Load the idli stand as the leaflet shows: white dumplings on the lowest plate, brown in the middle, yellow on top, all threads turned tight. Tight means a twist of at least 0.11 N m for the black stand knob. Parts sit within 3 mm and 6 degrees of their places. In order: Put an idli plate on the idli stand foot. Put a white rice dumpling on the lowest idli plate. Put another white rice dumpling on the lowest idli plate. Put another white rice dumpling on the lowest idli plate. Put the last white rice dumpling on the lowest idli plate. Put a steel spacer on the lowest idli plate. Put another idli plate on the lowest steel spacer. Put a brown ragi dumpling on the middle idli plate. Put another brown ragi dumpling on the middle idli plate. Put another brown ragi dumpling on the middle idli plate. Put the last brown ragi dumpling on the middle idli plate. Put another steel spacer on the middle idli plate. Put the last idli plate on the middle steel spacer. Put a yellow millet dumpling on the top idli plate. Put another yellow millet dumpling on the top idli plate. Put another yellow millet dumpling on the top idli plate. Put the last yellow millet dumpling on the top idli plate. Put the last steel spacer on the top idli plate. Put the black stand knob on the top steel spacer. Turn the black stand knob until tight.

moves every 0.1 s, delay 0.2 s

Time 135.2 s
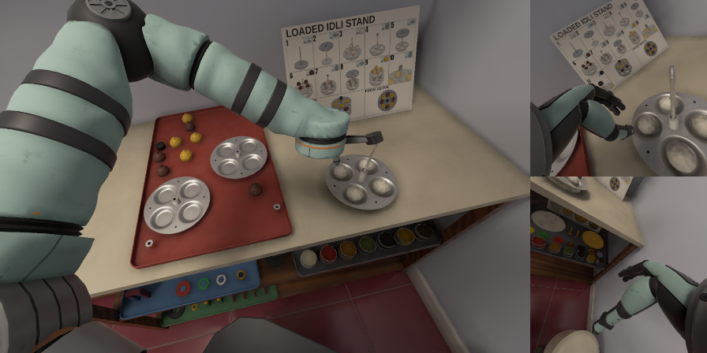C553 R614610239492600496538507592080t513490603i518589604m503590605e608506174 L527601342531595502505500400029t513482605i520440606m505440605e449524320 E522541

L447505520499498509500
L447504520500498509500
L447502520500498509500
L447500520499498508500
L447500520499498508500
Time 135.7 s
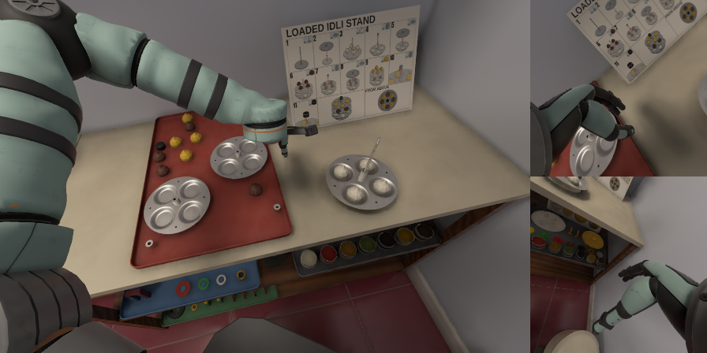C553 R614610239492600496538507592080t513490603i518589604m503590605e608506174 L498604354515599502509500400029t513482605i520440606m505440605e430522318 E522541

L449502520499498508500
L454505518500499507500
L465512513500499506500
L478517508
L490512503
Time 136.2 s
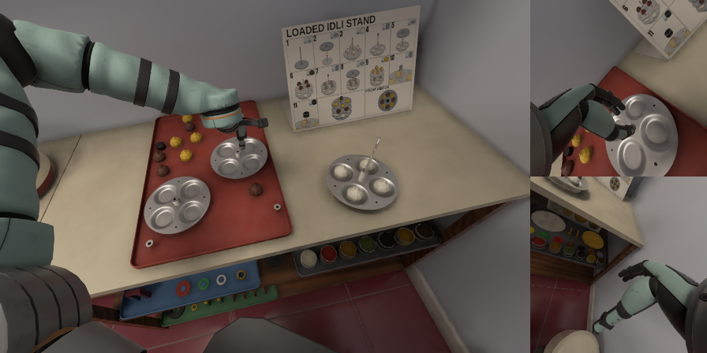C553 R614610239492600496538507592080t513490603i518589604m503590605e608506174 L474606363503600500511500401029t513482605i520440606m505440605e418522314 E522541

L497503500500500501500
hold
L500498499
hold
hold
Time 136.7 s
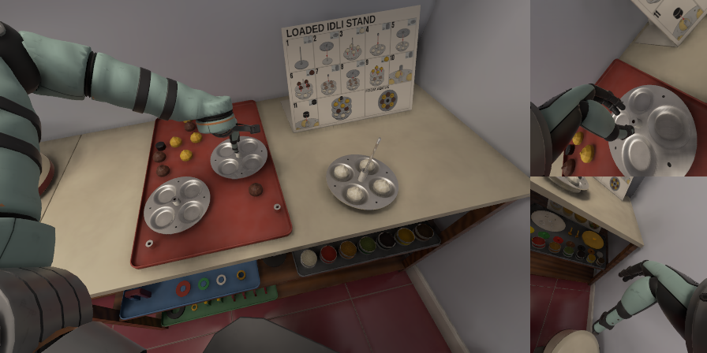C553 R614610239492600496538507592080t513490603i518589604m503590605e608506174 L469611365500600500511500401029t513482605i520440606m505440605e416524314 E522541

hold
L500499499
hold
L500498499
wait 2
L499509500
L499519500t500496500i500504500m500502500
L499520499t500494500i500506500m500505500
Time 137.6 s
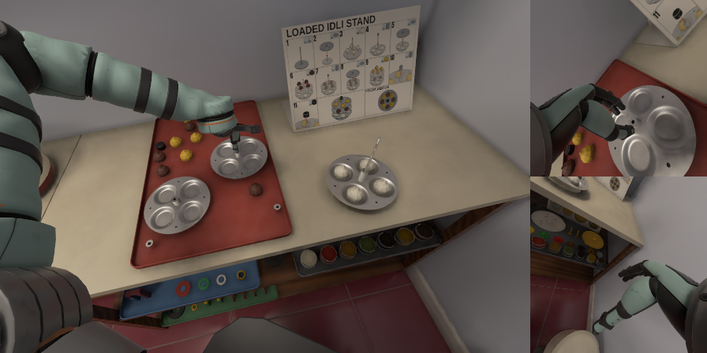C553 R614610239492600496538507592080t513490603i518589604m503590605e608506174 L470613365500600500511500401029t513482605i520440606m505440605e417525315 E522541

L499514499i500506500
L499507499t500495500i500507500m500505500
Lt500496500i500507500m500505500
Lt500495500i500507500m500505500
Lt499497500i500502499m500505500
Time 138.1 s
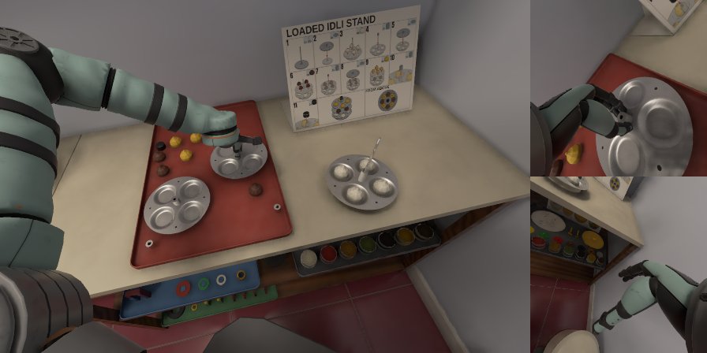C553 R614610239492600496538507592080t513490603i518589604m503590605e608506174 L470620365500600500511500401015t513475605i520448606m505446605e419529317 E522541

Lt500500499m500505500
Lt500496499i500505499m500501500
Lt501492498i499507499m500501499
Lt501489497m500502498
hold
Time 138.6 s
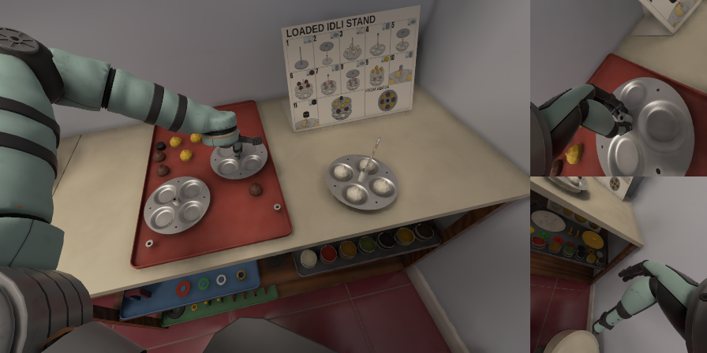C553 R614610239492600496538507592080t513490603i518589604m503590605e608506174 L470620365500600500511500401012t513475605i521451606m505450606e418529317 E522541

Lt501492498m500502499
L499497500
L499489500
L501478499
L508468496500502500500
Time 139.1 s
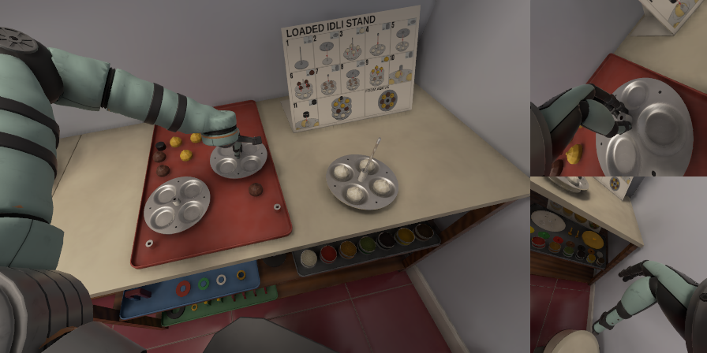C553 R614610239492600496538507592080t513490603i518589604m503590605e608506174 L469618365500600500511500401011t512474605i520451606m505449605e418528316 E522541

L517462492500505500500
L531462487500510500500t501491498m500504498
L543465483500513500500i499505498
L548467482500515500500t502490497e524482501
L550467481500516500500
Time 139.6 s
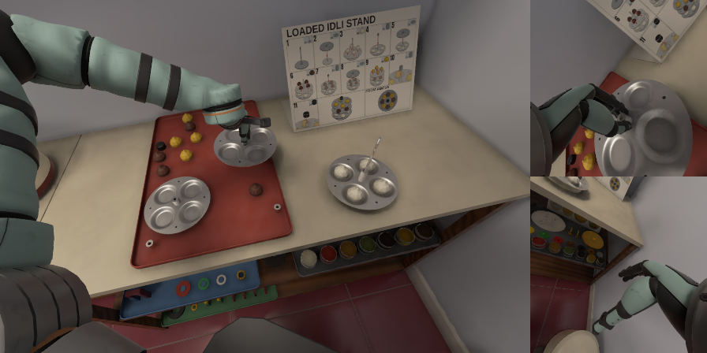C553 R614610239492600496538507592080t513490603i518589604m503590605e608506174 L483600360500600500498500400010t513474605i520452606m505449605e421519314 E522541

L549466481500517499500
L548465481500518499500m499505498
L547467481500518499500
L545468482500518499500
L539472485500515499500
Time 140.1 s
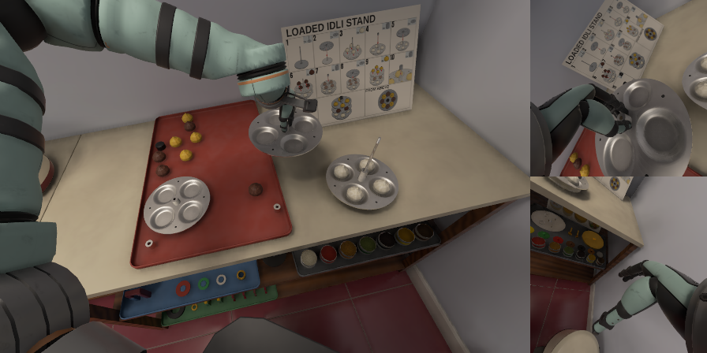C553 R614609239492600496538507592080t513490603i518589604m503590605e608506174 L510582350500600500466501406010t513473604i520452606m505449605e434510313 E522541

L530477488500511499500
L516486493500507499500
L504494497
L498498499
hold
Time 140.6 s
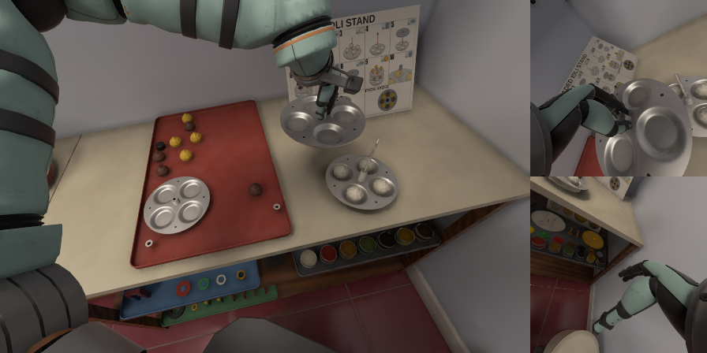C553 R614610239492600496538507592080t513490603i518589604m503590605e607506174 L524573345501600500449501414010t513473604i520452606m505449605e440507313 E522541

Lt500491498i499506498
hold
hold
hold
hold
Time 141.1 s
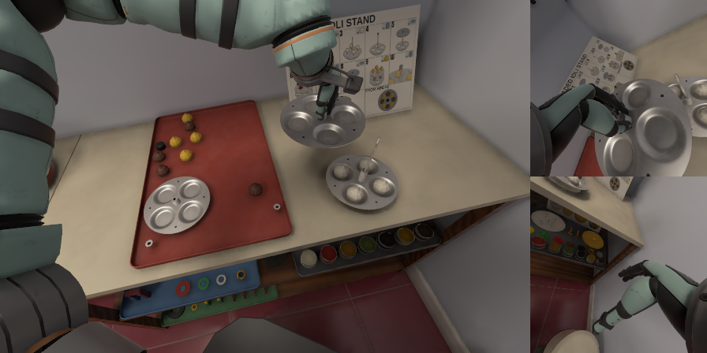C553 R614609239492600496538507592080t513490603i518589604m503590605e607506174 L524573345501600500449501414010t513473605i521452606m505449605e440507313 E522541

L506499496500499500500
L517499492500498500500
L527499489500497500500
L533499487500496499500
L533499487500496499500
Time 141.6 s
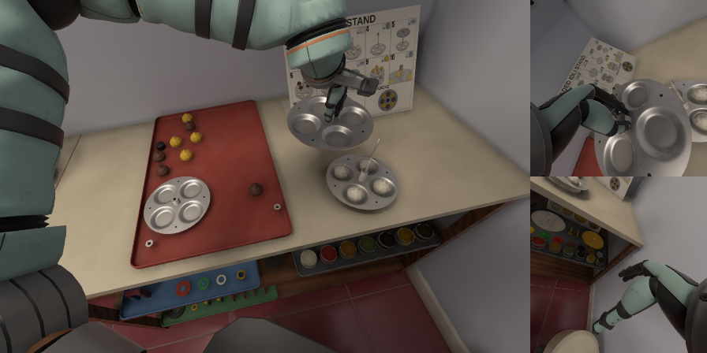C553 R614609239492600496538507592080t513490603i518589604m503590605e608506174 L531573342501600500452500412009t513473605i521453606m505449605e448506313 E522541

L528498488500497499500
L523498489499497499500
L519498491
L515498493500499499500
L512499495500498499500
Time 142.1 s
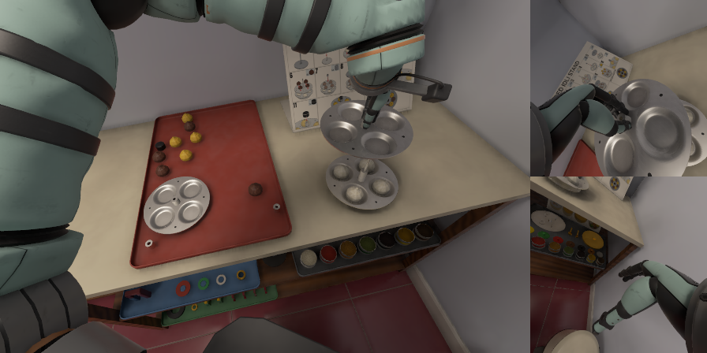C553 R613609239492600496538507592080t513490603i518589604m503590605e607506174 L547573336502600498457499410009t513473605i521453606m505449605e463507311 E522541

L510499496
L508500496
L504502497
L501504498
L499505499
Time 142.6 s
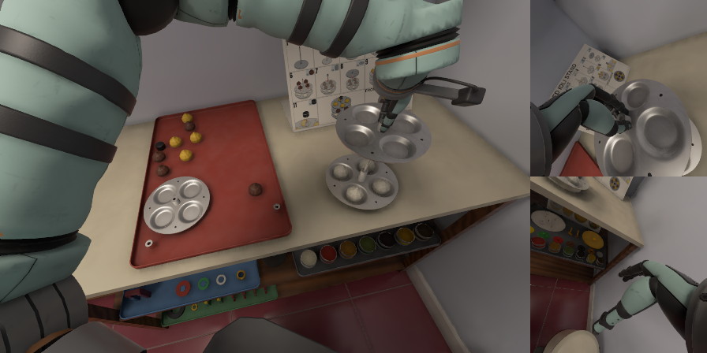C553 R613609239492600496538507592080t513490603i518589604m503590605e607506174 L552574334502600498459499409009t513473605i521453606m505449605e469508310 E522541

L498505500
L498505500
L498505499
hold
L499499499
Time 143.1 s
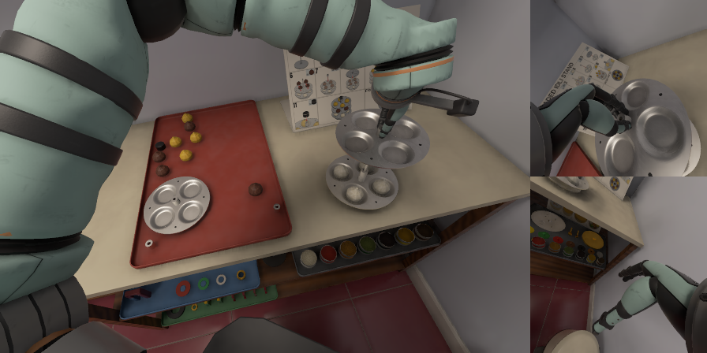C553 R613609239492600496538507592080t513490603i518589604m503590605e607506174 L552578334503600498459500409009t513473605i521453606m505449605e470510310 E522541

hold
hold
L498509499
L498519499500500498500
L498520500498500494500
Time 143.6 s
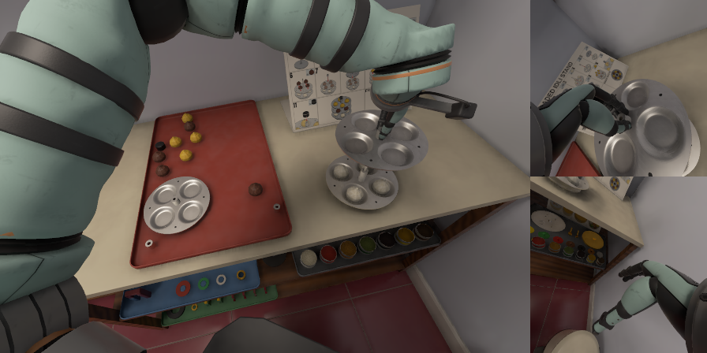C553 R613609239492600496538507592080t513490603i518589604m503590605e607506174 L552580334502600498459500409009t513473605i521453606m505449605e470511311 E522541

L497516500495499490500
L496512500494499487500
L496511500494499487500
L496512500495499487500
L496514500495499488500
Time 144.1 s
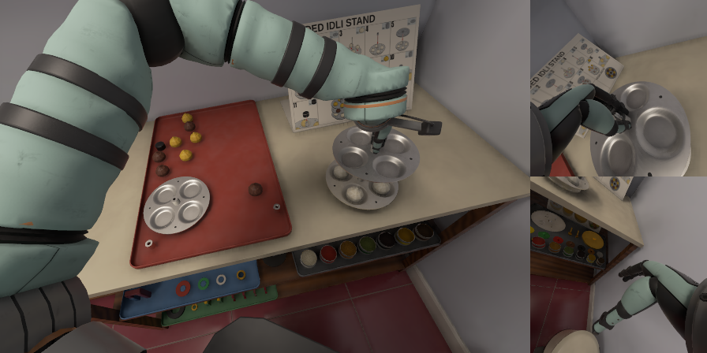C553 R613609239492600496538507592080t513490603i518589604m503590605e607506174 L552590334521597491460500408009t513473605i521453606m504449605e463520317 E522541

L497519500495499490500
L497524500497500493500
L498523499
L498517499
L498509499500500499500
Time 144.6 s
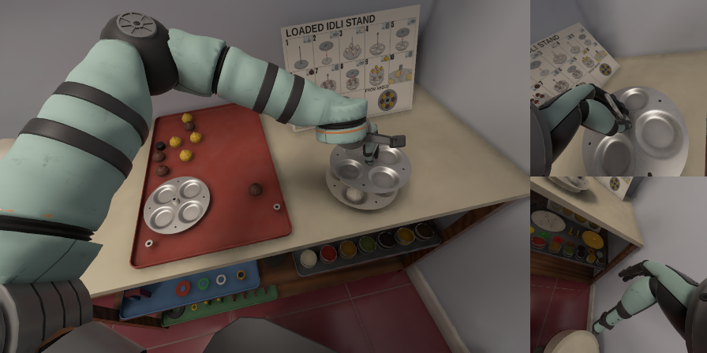C553 R613609239492600496538507592080t513490603i518589604m503590605e607506174 L552601334535592485461500408009t513472605i521453606m504449605e458532321 E522541

hold
hold
L498499499500504500500
L498499500500507500500
L498499500500508500500
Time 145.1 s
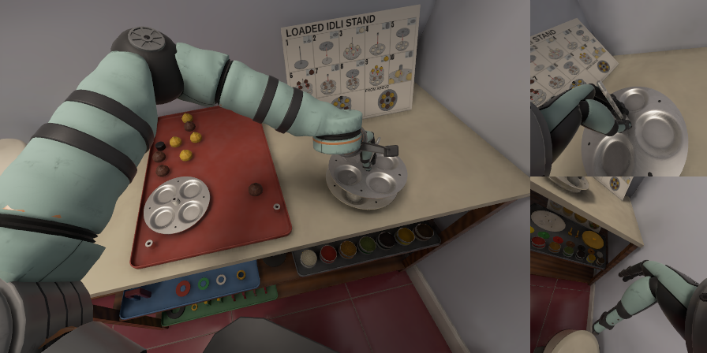C553 R613609239492600496538507592080t513490603i518589604m503590605e607506174 L552603334535592484458500409009t513472605i521453606m505449605e458534322 E522541

L498498500500507500500
L499498500500504500500
L499499499t499494498i499503499m500504498
L498499499t500498500i500501500m500501500
Lt500501500i500499500m500499500
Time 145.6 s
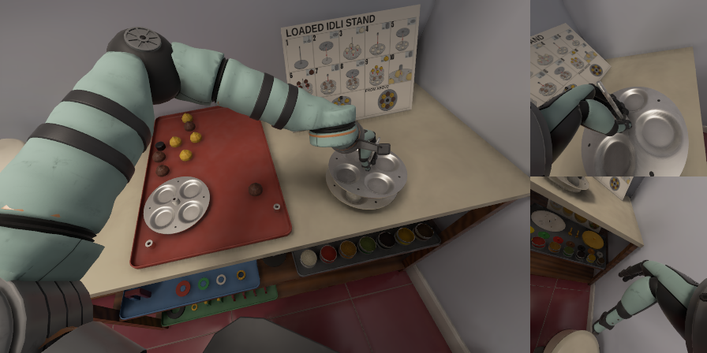C553 R613609239492600496538507592080t513490603i518589604m503590605e607506174 L552603334534592481450500413009t514472605i521453606m504449605e457534322 E522541

Lt500501500i500499500m500499500
Lt500502500i500498500m500498500
Lt500503500i500498500m500498500
Lt500505500i500492500m500494500
Lt499506499i501488499m500493500
Li499492499m501496500
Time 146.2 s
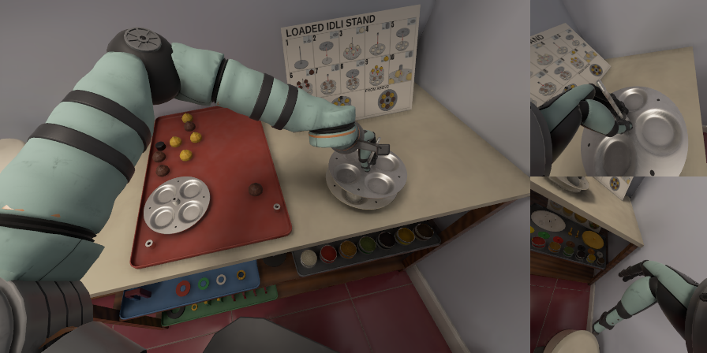C553 R613609239492600496538507592080t513490603i518589604m503590605e607506174 L552604334534592480450500413015t514475605i521450606m504446605e457534322 E522541

Lm501499500
Lt500501500i499500500
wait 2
L499498499t500499500
Le502497499
hold
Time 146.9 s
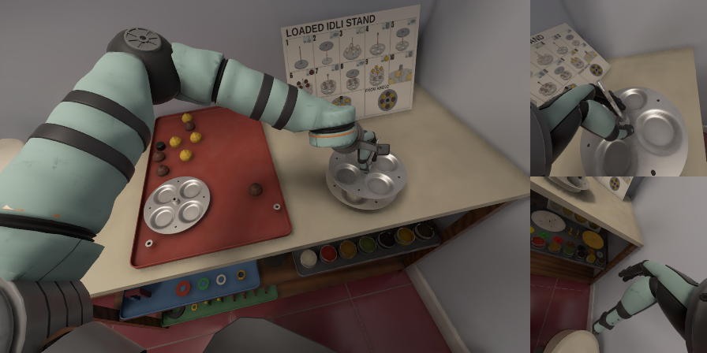C553 R614609239492600496538507592080t513490603i518589604m503590605e607506174 L552604334534592481450500413027t513481604i520441605m505441605e457534322 E522541

L499498499500501500500
hold
hold
L498499500t500498500i500503500m500502500
L498500499t500496500i500505500m500505500
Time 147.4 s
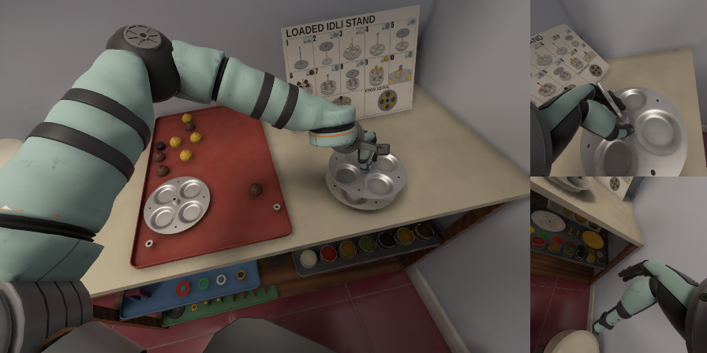C553 R614610239492600496538507592080t513490603i518589604m503590605e607506174 L552604334533592480449500414026t513480604i520441605m505441605e457533322 E522541

L499500499
Lt499496500i500505500m500505500
Lt499497500i500505500m500505500
Lt500497500i500505500m500505500
Lt500496500i500505500m499500500
Lt500501500i500505500m500499500
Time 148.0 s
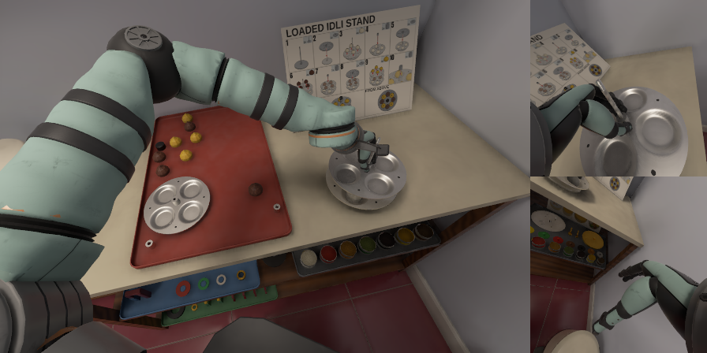C553 R614610239492600496538507592080t513490603i518589604m503590605e607506174 L552604334533592480449500414015t513475604i520448605m505447605e457533322 E522541

Lt500498499i499501499m500502499
Lt500494498i499502498m500505498
Lt501493498i499502498
L498499499500503500500t501493498i499504499
L498498499500506500500t500493498m500505499
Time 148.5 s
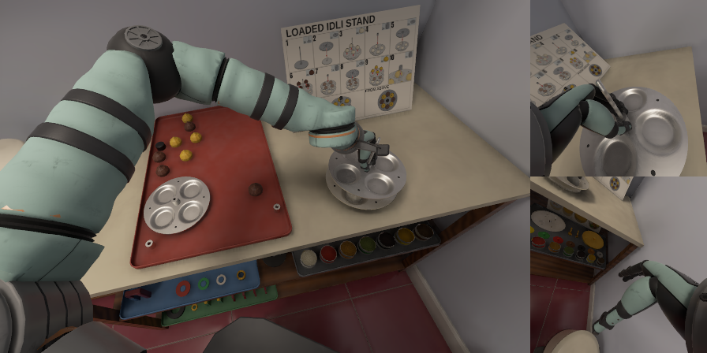C553 R614610239492600496538507592080t513490603i518589604m503590605e607506174 L552604334533592480449500414011t513474604i520451605m505448605e457533322 E522541

Lt500493498
Lt500494499m500504499
Lt500498499i500501499m500501499
Lt500501500i500499500m500499500
Lt500502500i500498500m500499500
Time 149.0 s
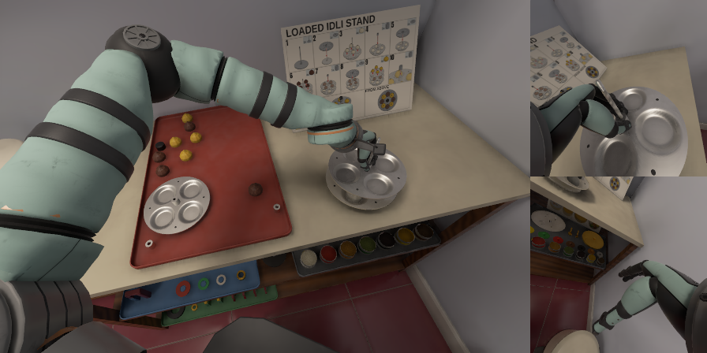C553 R613610239492600496538507592080t513490603i518589604m503590605e607506174 L552604334532592478445500417010t513473604i520451605m505448605e457533322 E522541

Lt500502500i500498500m500498500
Lt500503500i500498500m500497500
L499499500t500505500i500494500m500495500
Lt500504500i500492500
Li500494500
Lm500498500
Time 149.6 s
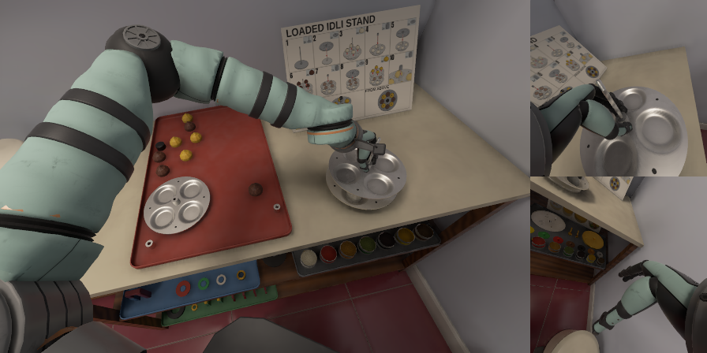C553 R614610239492600496538507592080t513490603i518589604m503590605e607506174 L552604334532592478445500417020t513478604i520446605m505443605e457533322 E522541

Lm500498500
hold
L499498499
hold
hold
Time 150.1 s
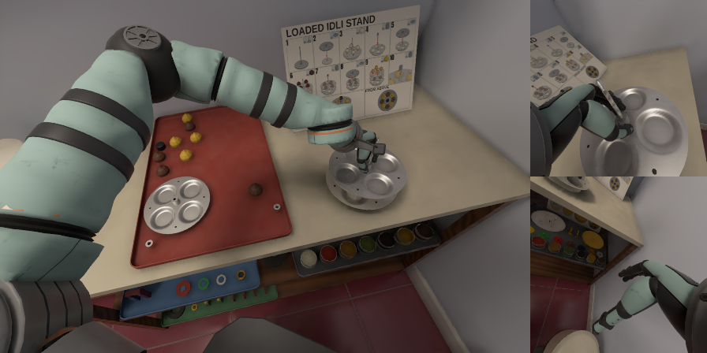C553 R614610239492600496538507592080t513490603i518589604m503590605e607506174 L552604334532592478445500417025t513479604i520441605m505441605e457533322 E522541

L495489502m500501500
L490479504500501500500t500505500i500496500m500497500
L482473505501502500500t500510500i500491500m500492500
L473475505501503502500t500511500i500490500m500491500
L461489502503505504500m500493500
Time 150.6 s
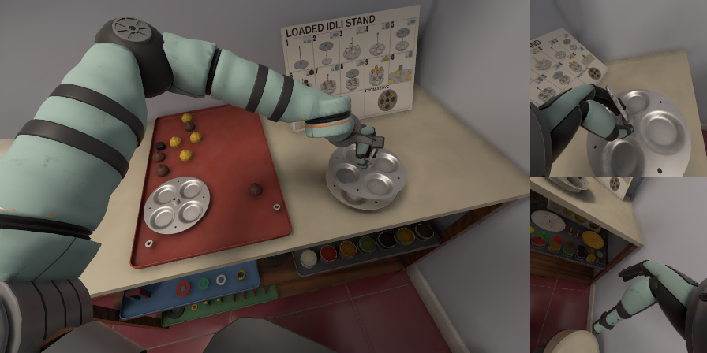C553 R613610239492600496538507592080t513490603i518589604m503590605e607506174 L549598335532592478444500417029t513481604i520439605m506439605e452528321 E522541

L452504499504508506500
L447513497505510507500
L447516495506511507500
L447516493506511508500
L446515493506511508500
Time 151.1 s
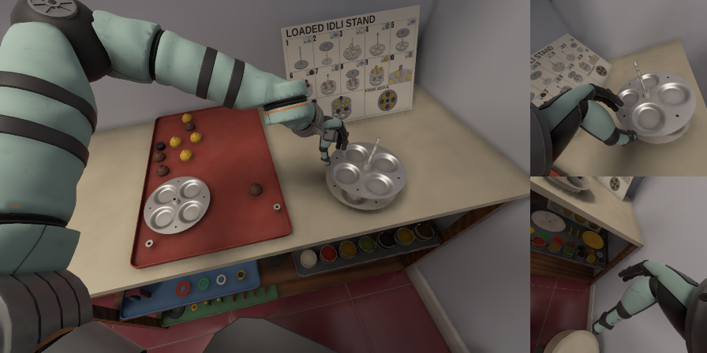C553 R614610239492600496538507592080t513490603i518589604m503590605e608506174 L526598336521596482434501425047t513491604i520431605m506431605e432523319 E522541

L446513494507512507500e464493487
L446511494507512506500
L448511495506511506500
L452514496505510505500
L465519497504507504500e477512491
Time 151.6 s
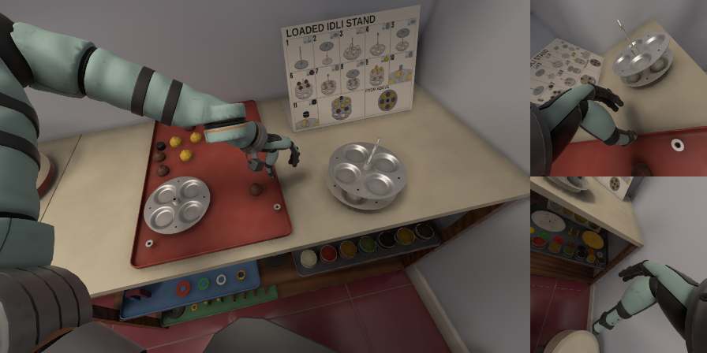C553 R614610239492600496538507592080t513490603i518589604m503590605e608506174 L496605334507600493419501441047t513491604i520431605m506431605e412521311 E522541

L479521498503504503500
L491514499
hold
hold
hold
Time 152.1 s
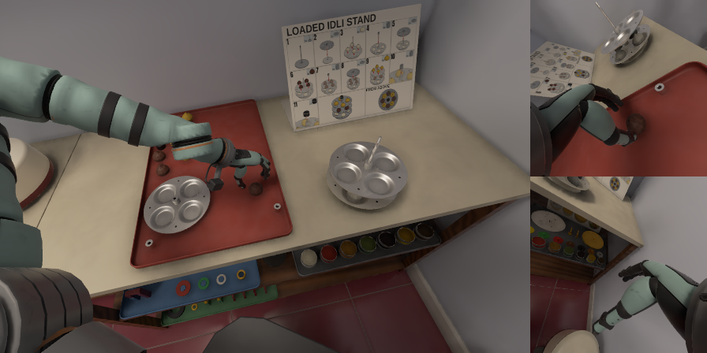C553 R614609238492600496538507592080t513490603i518589604m503590605e608505174 L483614333502600498414500449047t513491604i520431605m506431605e405526308 E522541

hold
L499499499
L499505500
L499514500500501500500
L499518500t500493500i500506500m500505500
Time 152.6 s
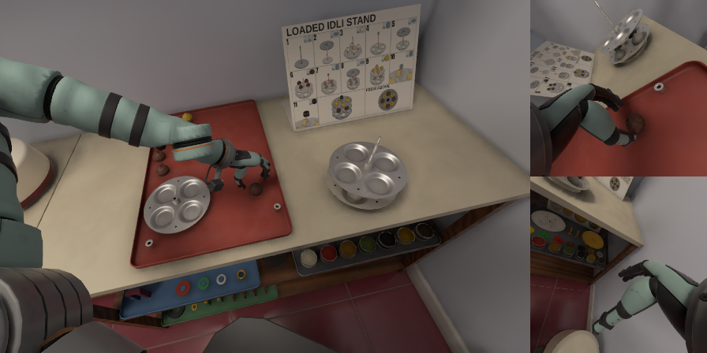C553 R614609239492600496538507592080t513490603i518589604m503590605e608506174 L483614333501600498414500449047t513491604i520431605m506431605e405526309 E522541

L499517500t500488500i500511500m500511500
L499511499t500487500i500512500m500512500
L499504498t500489500i500511500m500512500
Lt500499500i499500500m500500499
Lt501495499i499500499m500501498
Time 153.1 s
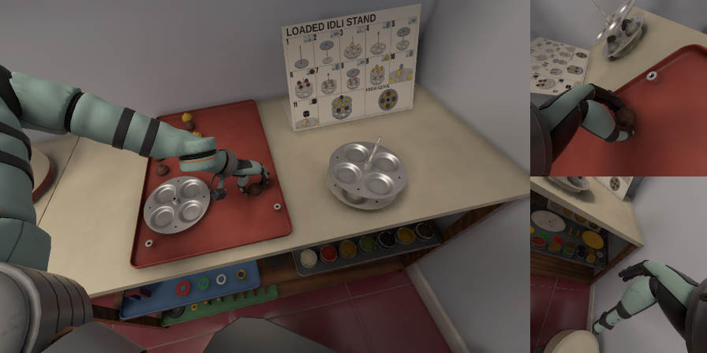C553 R614609238492600496538507592080t513490603i518589604m503590605e607506174 L483622333501600498414500450032t513484605i521440606m506439606e405532311 E522541

Lt501494499
Lt501491498i499505499m500505499
hold
hold
Lt500493499
hold
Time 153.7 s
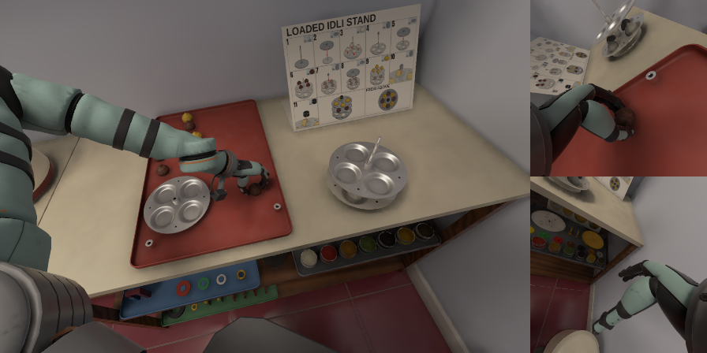C553 R614609239492600496538507592080t513490603i518589604m503590605e608506174 L483622333501600498414500450030t513483604i520440605m506439605e405533311 E522541

hold
L500489500
L501478500500499500500
L506469499500496500500
L515464499500493500500
L531465500500488500500
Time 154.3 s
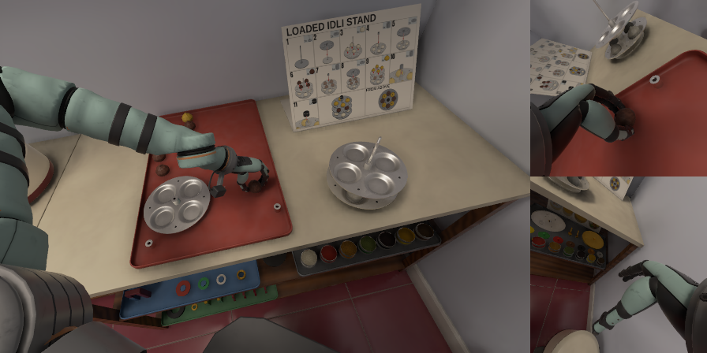C553 R614609238492600496538507592080t513490603i518589604m503590605e608506174 L484616333501600498414500448029t513482604i520441605m506440605e405527309 E522541

L544469502500483500500e537487516
L550471503500483500500
L551472504500485500500
L550471505500487500500
L549469505501488499500
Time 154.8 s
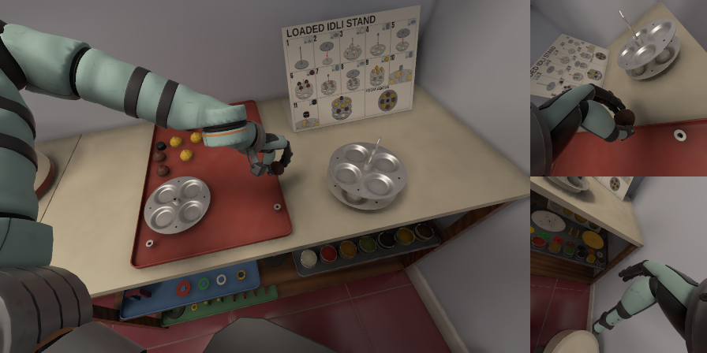C553 R614610239492600496538507592080t513490603i518589604m503590605e608506174 L502601334502600498429500430028t513482604i520441605m506440605e419521314 E522541

L548469505501490499500
L548469505501491500500
L549469505501492500500
L549470504501493499500
L550472502501495499500
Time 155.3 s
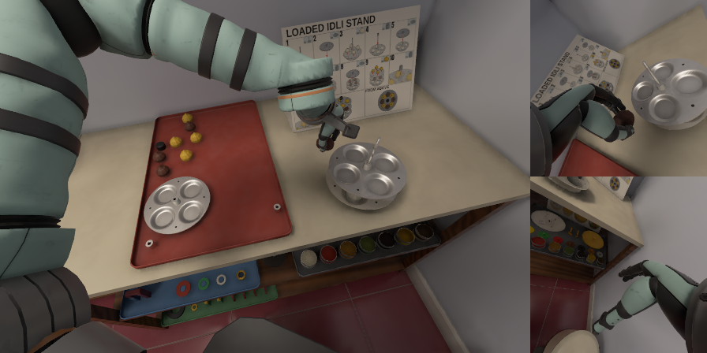C553 R614610239492600496538507592080t513490603i518589604m503590605e608506174 L532584338501600498447499415028t513482604i520442605m506440605e451513316 E522541

L550478500501496499500i501501500
L545499498501496499500
L538522496501497499500
L524540497
L510547499
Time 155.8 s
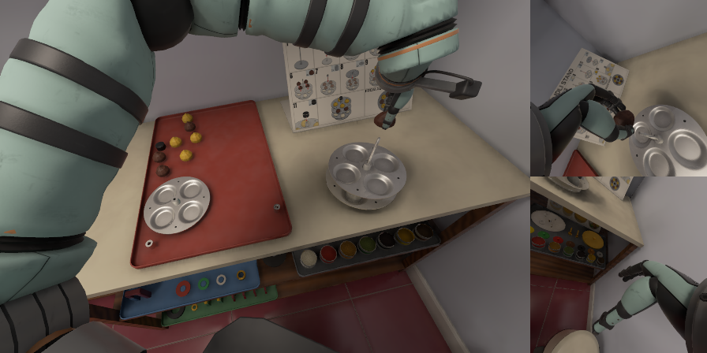C553 R613610239492600496538507592080t513490603i518589604m503590605e607506174 L559577338502600498456499410028t513482604i520441605m506440605e477516310 E522541

L502544500
L499534500
L498518499
L498505499
hold
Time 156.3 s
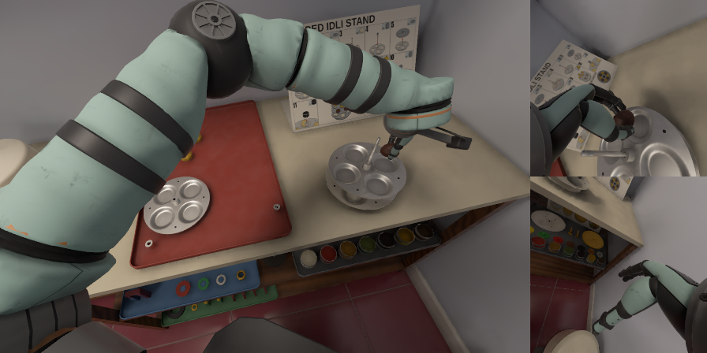C553 R613609239492600496538507592080t513490603i518589604m503590605e607506174 L565597337502600499456500410028t513481604i521441605m506440605e483527311 E522541

hold
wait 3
L498498500
hold
hold
L500506499
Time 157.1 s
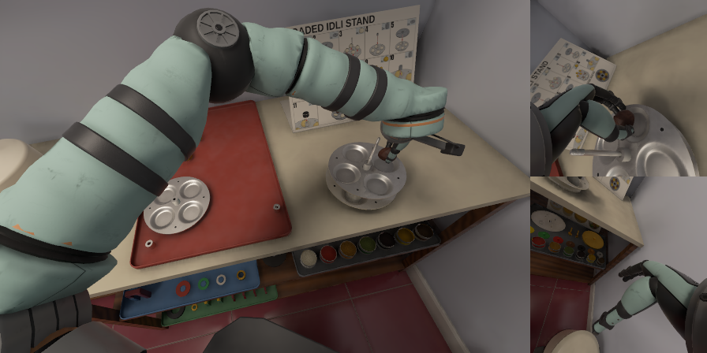C553 R613610239492600496538507592080t513490603i518589604m503590605e607506174 L564599338502600499456500410028t513481604i521441605m506440605e482528311 E522541

L501513498
L501513498
L500510499
Lt500498500i500501500m500501500
L498500499t500501500i500499500m500499500
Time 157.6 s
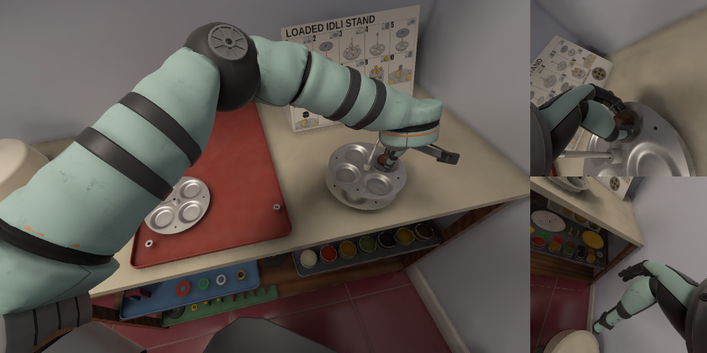C553 R613610239492600496538507592080t513490603i518589604m503590605e607506174 L565605337502600499456500410028t513481604i521441605m506440605e484532311 E522541

Lt500502500i500498500m500499500
Lt500502500i500497500m500498500
hold
hold
hold
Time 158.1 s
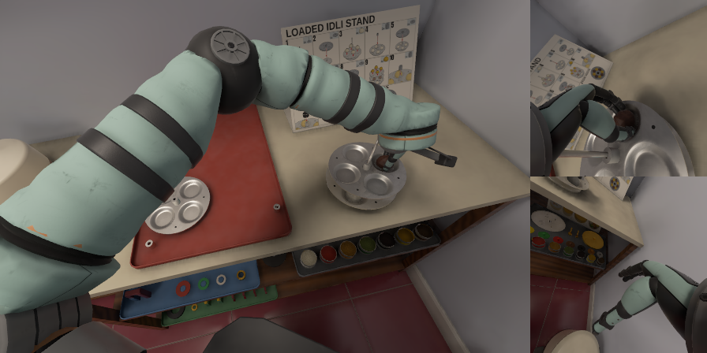C553 R613610239492600496538507592080t513490603i518589604m503590605e607506174 L565605337502600499456500410033t513484604i521439605m506438605e484532311 E522541

Lt500502500i500498500m500498500
L499497500
L499495500t500502500
L498493499t500502500i500496500m500498500
L498493499
L499495499i499498500
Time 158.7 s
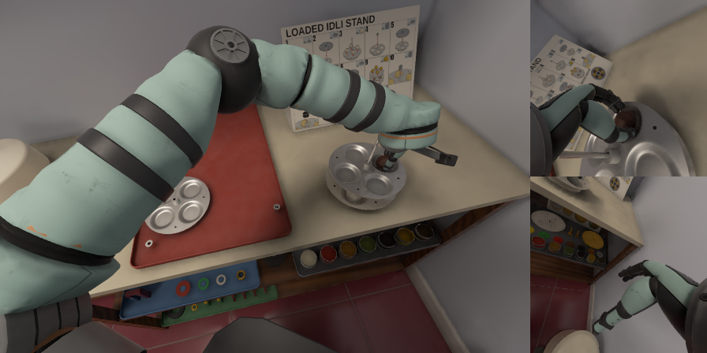C553 R613610239492600496538507592080t513490603i518589604m503590605e607506174 L565604337502600499456500410037t513486604i521436605m506435605e484531311 E522541

L499497499t500501500i499499500
hold
hold
L498486499
L495474499500498500500t500503500i500498500m499497500
